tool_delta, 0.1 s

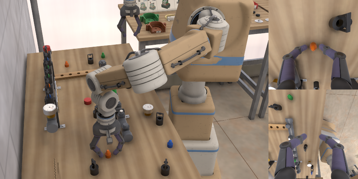R -16 659 1459, 0 100 0, 97 0 24, 35, tips 0 -27 146, 0 25 146. L -86 822 819, 0 100 0, -97 0 -24, 34, tips 0 25 146, 0 -25 146. Base. Camera 840, 0 56 83, 100 -1 0

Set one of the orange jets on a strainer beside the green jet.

R500500500500500500501t500500500i500501500 L501500503500500500491t500495500i500504500 B500500500
